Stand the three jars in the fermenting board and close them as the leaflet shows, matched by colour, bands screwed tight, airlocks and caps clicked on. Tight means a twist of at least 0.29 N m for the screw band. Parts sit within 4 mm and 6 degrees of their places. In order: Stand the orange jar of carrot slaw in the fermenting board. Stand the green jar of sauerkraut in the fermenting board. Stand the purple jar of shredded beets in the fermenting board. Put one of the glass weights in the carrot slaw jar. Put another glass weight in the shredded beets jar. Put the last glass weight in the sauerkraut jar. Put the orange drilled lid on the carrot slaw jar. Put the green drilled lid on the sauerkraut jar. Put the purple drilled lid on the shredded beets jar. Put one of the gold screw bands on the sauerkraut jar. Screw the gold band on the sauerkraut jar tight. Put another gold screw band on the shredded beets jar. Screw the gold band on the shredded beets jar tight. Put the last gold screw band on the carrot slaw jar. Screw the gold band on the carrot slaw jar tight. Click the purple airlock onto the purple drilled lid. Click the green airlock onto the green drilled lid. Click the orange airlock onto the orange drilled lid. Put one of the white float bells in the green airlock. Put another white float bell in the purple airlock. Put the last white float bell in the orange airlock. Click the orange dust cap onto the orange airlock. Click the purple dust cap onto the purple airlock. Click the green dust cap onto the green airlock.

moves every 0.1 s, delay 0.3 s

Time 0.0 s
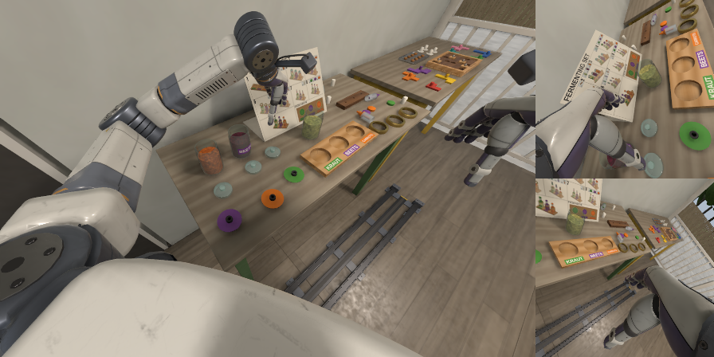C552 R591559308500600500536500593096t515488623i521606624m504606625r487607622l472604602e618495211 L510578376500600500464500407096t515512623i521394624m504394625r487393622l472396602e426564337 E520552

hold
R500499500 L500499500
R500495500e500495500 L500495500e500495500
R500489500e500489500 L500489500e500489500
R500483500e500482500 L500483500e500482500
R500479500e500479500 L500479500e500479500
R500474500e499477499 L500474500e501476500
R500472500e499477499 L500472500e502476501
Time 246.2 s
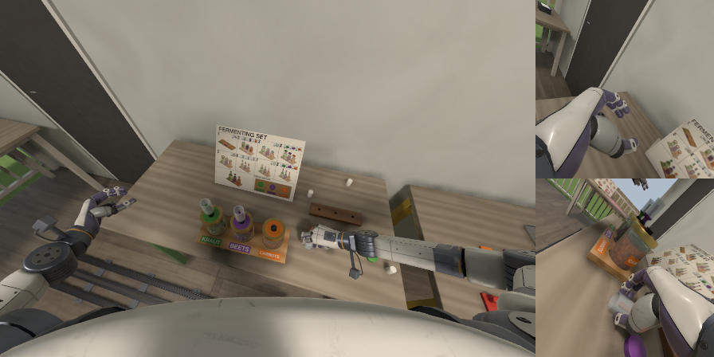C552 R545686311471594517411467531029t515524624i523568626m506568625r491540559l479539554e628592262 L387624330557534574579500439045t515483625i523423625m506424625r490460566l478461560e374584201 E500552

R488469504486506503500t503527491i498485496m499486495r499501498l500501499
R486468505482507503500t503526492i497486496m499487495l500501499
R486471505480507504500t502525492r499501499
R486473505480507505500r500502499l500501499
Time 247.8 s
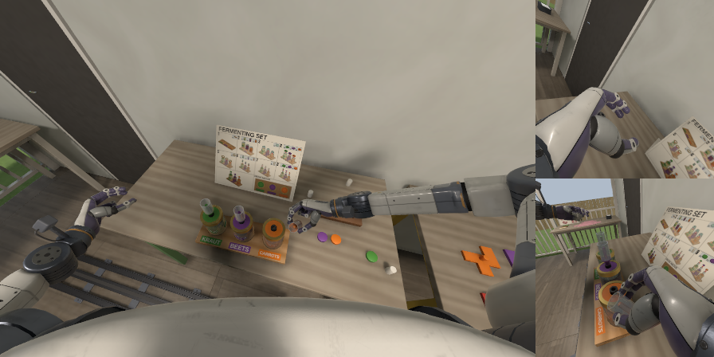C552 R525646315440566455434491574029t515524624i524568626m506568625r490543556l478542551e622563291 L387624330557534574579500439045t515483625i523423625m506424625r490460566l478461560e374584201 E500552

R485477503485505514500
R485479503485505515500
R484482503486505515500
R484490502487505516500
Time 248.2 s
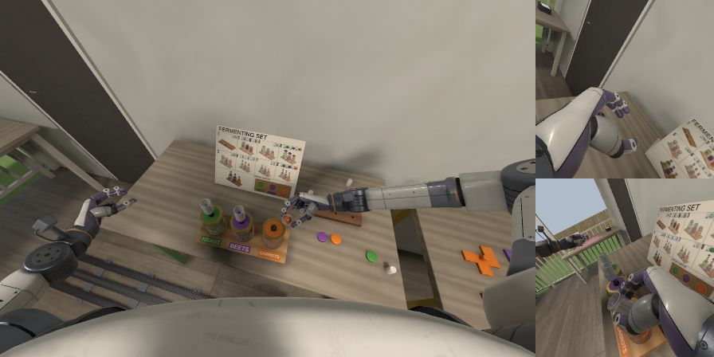C552 R518636316427543447440497580029t515524624i524568626m506568625r490543556l478542551e621565292 L387624330557534574579500439045t515483625i523423625m506424625r490460566l478461560e374584201 E500552

R485499502489504515500
R490514501492503511500
R495524500496502506500
R499520500498501503500
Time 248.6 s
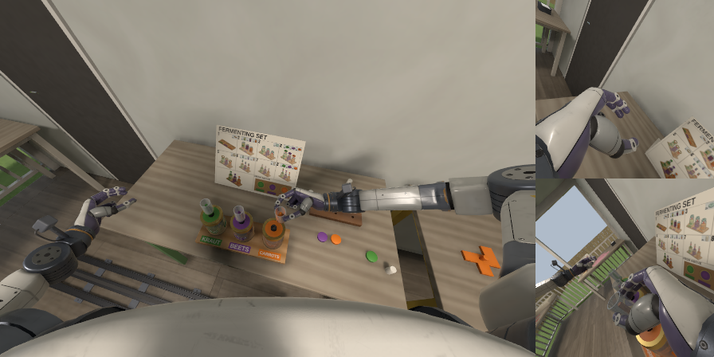C552 R511629317416514447447500584029t515524624i524568626m506568625r490543556l478542551e618573292 L387624330557534574579500439045t515483625i523423625m506424625r490460566l478461560e374584201 E500552

hold
hold
hold
R498501500501500499500
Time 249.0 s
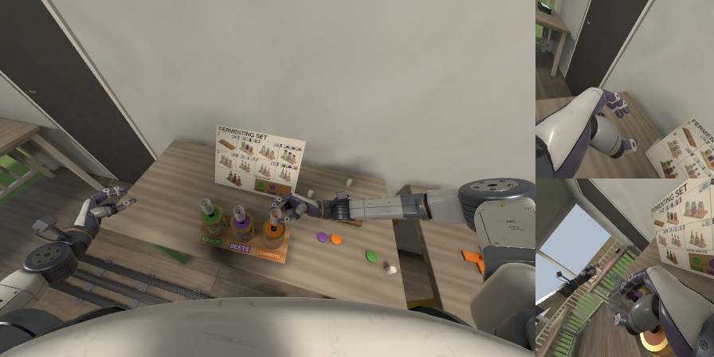C552 R510635317415506448448500585029t515524624i524568626m506568625r490543556l478542551e615580293 L387624329557534574579500439045t515483625i523423625m506424625r490460566l478461560e374584201 E500552

R496502500501500498500
R496504500
R498506500
R500508500
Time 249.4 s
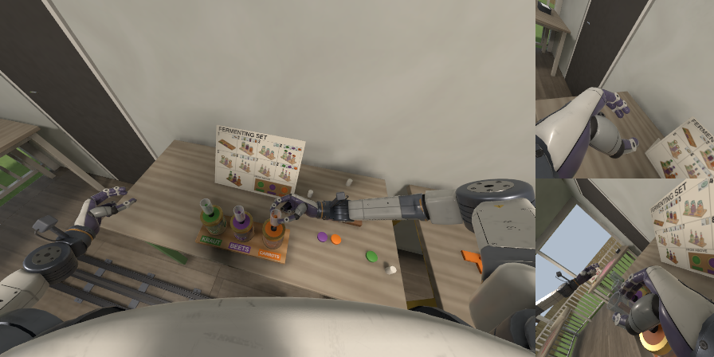C552 R509636317415508448448500585029t515524624i524568626m506568625r490543556l478542551e614580293 L387624330557534574579500439045t515483625i523423625m506424625r490460566l478461560e374584201 E500552

R500508500
R500507500
R500505500
R500503500
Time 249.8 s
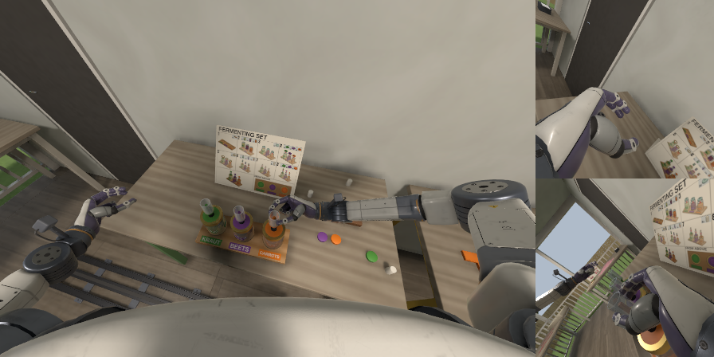C552 R509639317415508448448500585029t515524624i524568626m506568625r490543556l478542551e613581293 L387624330557534574579500439045t515483625i523423625m506424625r490460566l478461560e374584201 E500552

hold
hold
hold
R500504500
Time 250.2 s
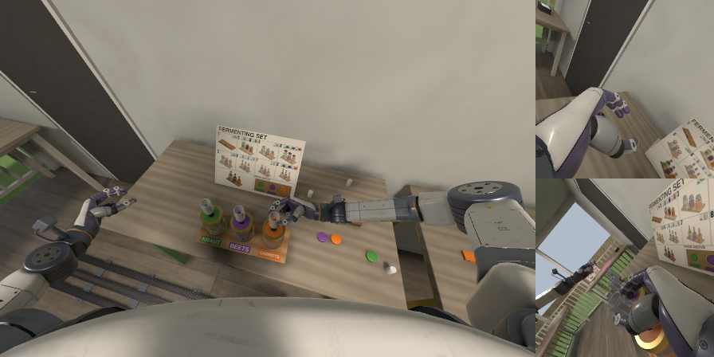C552 R509640317415508448448500585029t515524624i524568626m506568625r490543556l478542551e613582293 L387624330557534574579500439045t515483625i523423625m506424625r490460566l478461560e374584201 E500552

R500508500
R500511500
R500510500
R501512499
R501514499t500532489i498483495m500486495
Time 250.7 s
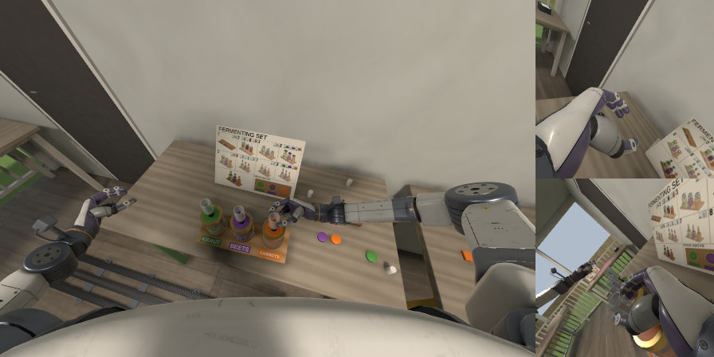C552 R509642318415508448448500585029t516523624i524568626m506568625r490543556l478542551e612584294 L387624330557534574579500439045t515483625i523423625m506424625r490460566l478461560e374584201 E500552

R501514499
R501510499t499532488i497482494m499485494
R501505499
R501499499
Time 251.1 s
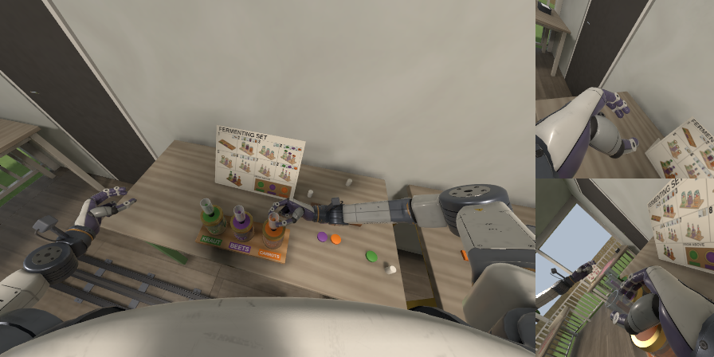C552 R508644318415507448448499585029t520524624i526568626m507568625r490543556l478542551e610586294 L387624330557534575579500439045t515483625i523423625m506424625r490460566l478461560e374584202 E500552

R501496499
R501495500t500533488m499484494
R500496500t502535487i497482494
hold
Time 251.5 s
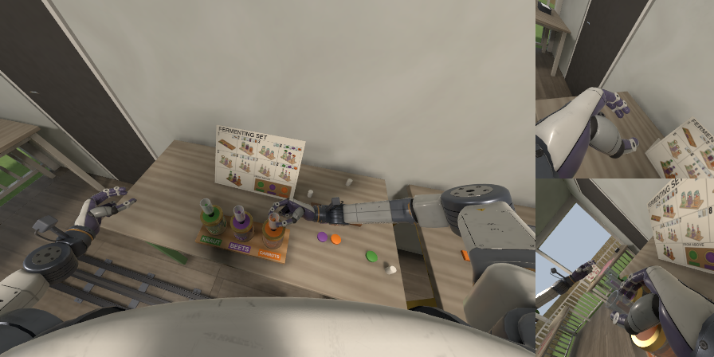C552 R509643317415508448448500585029t517523624i525568625m506568625r490543556l478542551e612584293 L387624330557534574579500439045t515483625i523423625m506424625r490460566l478461560e374584201 E500552

hold
Rt505534487
hold
R500499500t503518496i499491498m500492497
R500500500t499500500i500500501m500499500
R500501499t500498500i500502500m500502500
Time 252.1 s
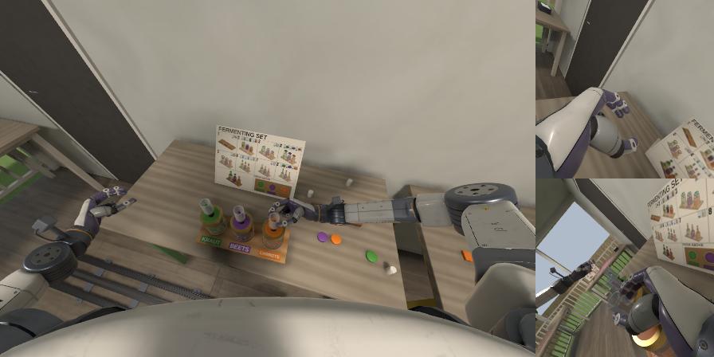C552 R509642317415508448448501585029t516524624i524568625m506568625r490543556l478542551e612584293 L387624329557534574579500439045t515483625i523423625m506424625r490460566l478461560e374583201 E500552

Rt500496500i500504500m500504500
Rt500491499i500510499m500510499r500499502l500499501
Rt500491500i500512499m500512500r500496504l501497503
Rt499495500i500507500m500507500r500499505l500499504
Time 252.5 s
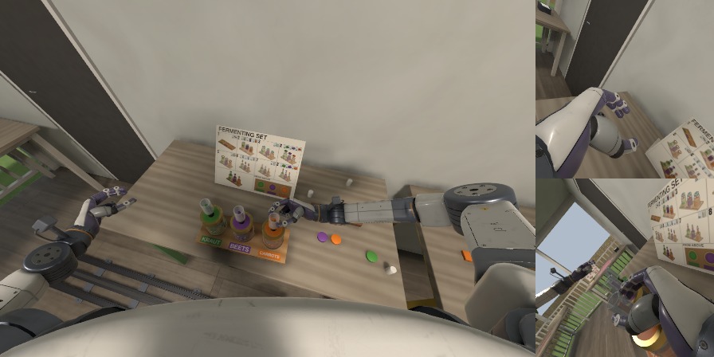C552 R509642317415508448448500585034t516521624i524570626m506570625r490543556l478542551e612584293 L387624329557534574579500439045t515483625i523423625m506424625r490460566l478461560e374584201 E500552

Rr500499503l500499503
Rt500501500m500499500r500501505l501500506
R502495502500501500500t500506500i500495500m500495500r500499506l501499505
R505485504501502498500i500495500
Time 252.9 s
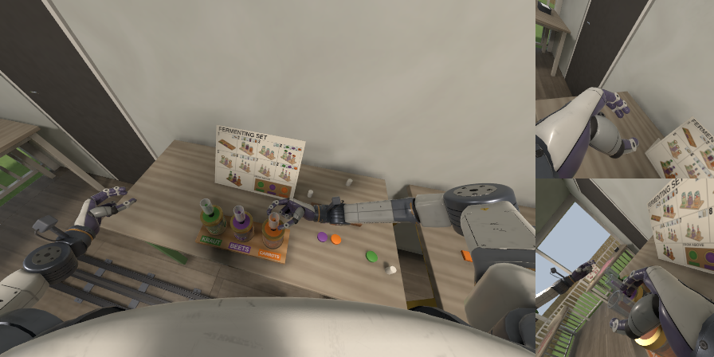C552 R509642317415508448448500585052t515513624i524580625m506580625r490541560l478540554e612584293 L387624330557534574579500439045t515483625i523423625m506424625r490460566l478461560e374584201 E500552

R514481509503505495500i500495500m500495500
R525486516505509491500t500509499i499496499m500496499r500500499
R534496521506513488500t500499500i500499500m500499500r499500500
R537503524507514486500t500499500r500500501
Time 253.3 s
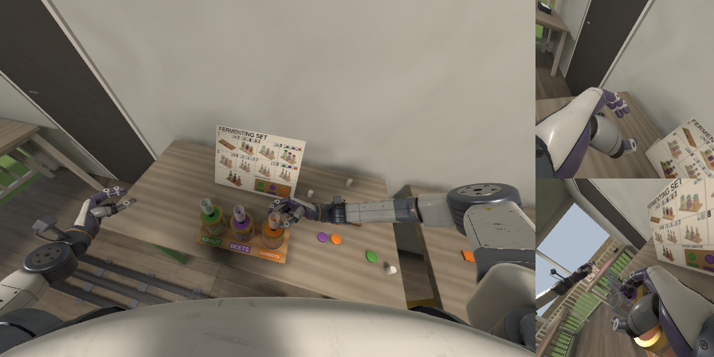C552 R510639318414510450449500586043t515518624i524576626m506576625r490540566l479539559e616580291 L387624329557534574579500439045t515483625i523423625m506424625r490460566l478461560e374584201 E500552

R537509524506514485500r500500501
R537511526506514485500
R537513525505514485500
R536513525504514485500
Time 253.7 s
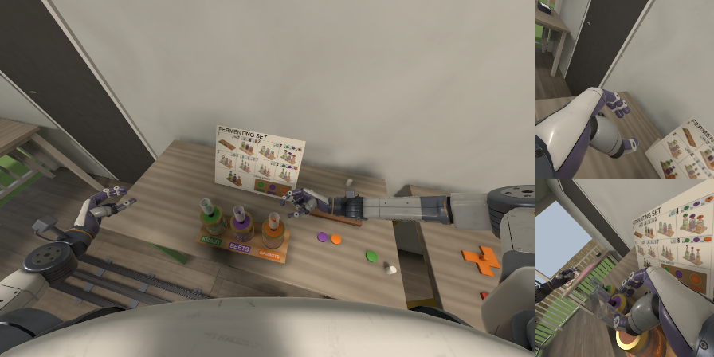C552 R523639327410528466465500594040t515519624i524574626m506574625r490540566l479539559e625574283 L387624330557534574579500439045t515483625i523423625m506424625r490460566l478461560e374584201 E500552

R536514524503514485500
R536514524502514484500
R537514525502515484500
R535513525502515484500
